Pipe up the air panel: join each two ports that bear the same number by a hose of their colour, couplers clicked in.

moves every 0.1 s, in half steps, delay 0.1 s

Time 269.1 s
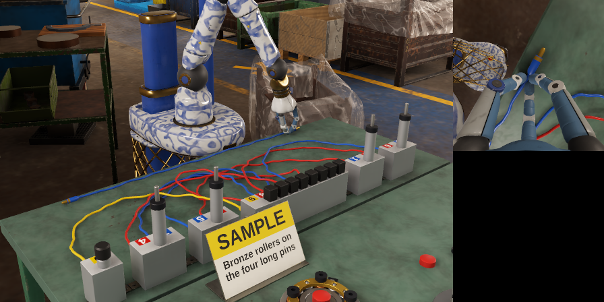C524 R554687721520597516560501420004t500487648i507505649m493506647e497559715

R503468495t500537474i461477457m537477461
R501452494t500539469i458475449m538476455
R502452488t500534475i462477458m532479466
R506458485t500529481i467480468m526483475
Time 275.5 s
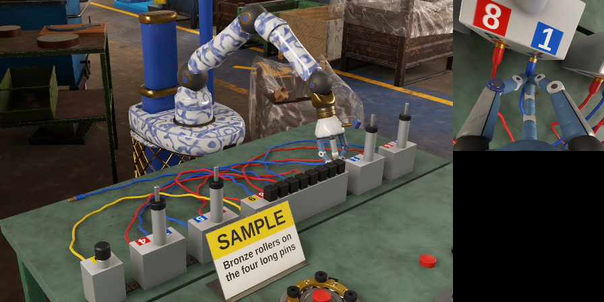C524 R581678624521594473411507455000t500489647i506504648m498504644e521581695

R515496478
hold
R508498487
R503498495
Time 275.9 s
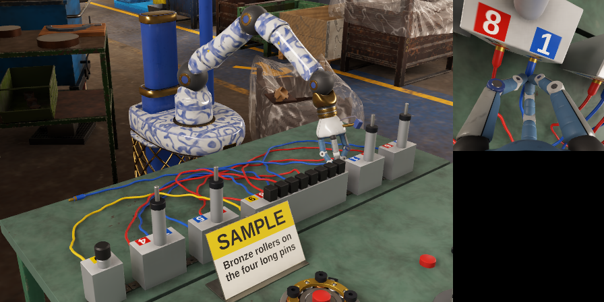C524 R581677623521594473411507455000t500489647i506504648m498504644e521582695

R498500502
R497500505
R497498505
hold
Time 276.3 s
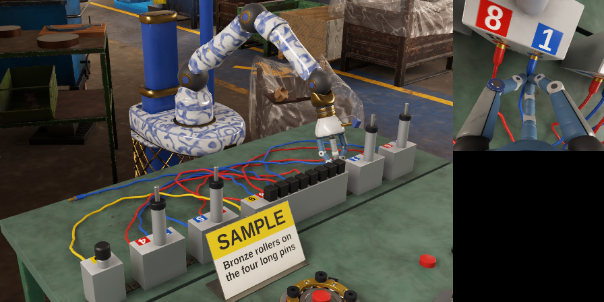C524 R581677624522593472411507455000t500489647i506504648m498504644e520580696

Rt500541465i456474441m538476451
Rt500537471i458476451m534478460
Rt500533477i462478460m530480469
Rt500530479i465479465m527481473
Rt500518488i478487480m515488486
Rt500501496i499499494m496500498
Rt500492499i510506498m486506502
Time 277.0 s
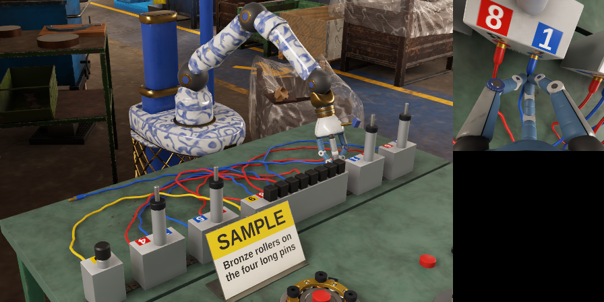C524 R581677624522593472411507455000t500488647i507504648m498504644e520580696

Rt500492500i511507499m484507504
Rt500492501m483507505
Rt500497501i505503501m487505503
Ri501501501
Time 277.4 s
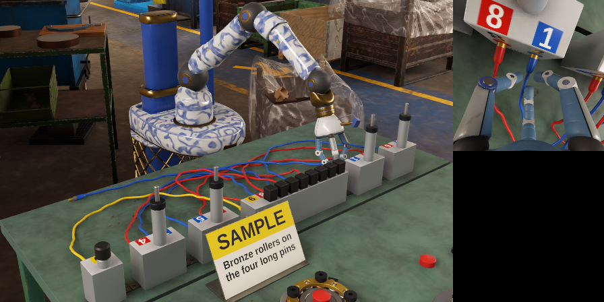C524 R581677624522593472411507455024t500480646i517510646m482510647e520580697

Rt500501500
Rm502499500
R498488502m505498499
R495462507m506498499
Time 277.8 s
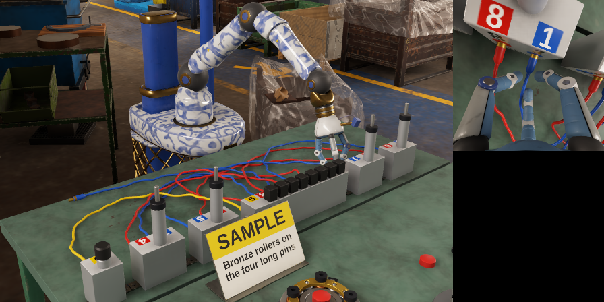C524 R581677624522593472411507455028t500480647i517510647m477512648e520580697

R486438516500504500500m504498499
R474424532500508500500
R460424544500512502500
R438440549502518502500
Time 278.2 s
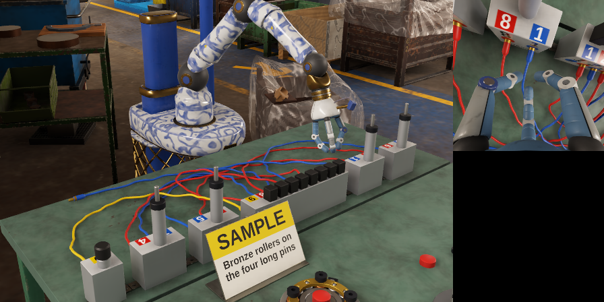C524 R576663630521593471409507458024t500480647i517510647m483510647e515573702

R421460538502522502500
R403482516503524504500
R396498495503524504500
R394506483503524504500
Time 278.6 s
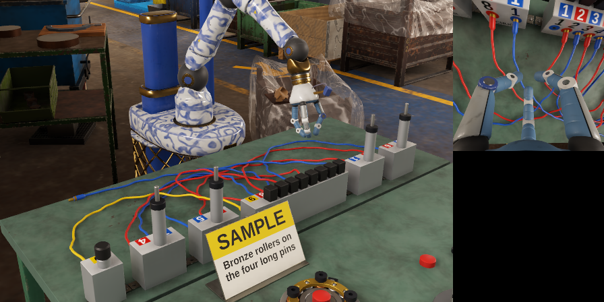C524 R558656636515594469404507474023t500480647i517510647m483510647e503563712

R394510481503524504500
R396510479503524504500
R396510479500522502500
R396510479500522502500
